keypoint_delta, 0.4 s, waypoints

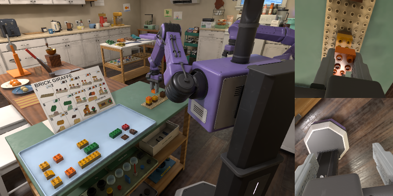R 501 327 1049, 0 100 0, 94 0 33, 94. L 42 522 1115, 0 100 -1, 76 -1 -65, 31. Base. Camera 618, -1 46 89, 100 2 0

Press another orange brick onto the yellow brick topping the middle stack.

R500500499 L502510503494501507508500495 B500500500
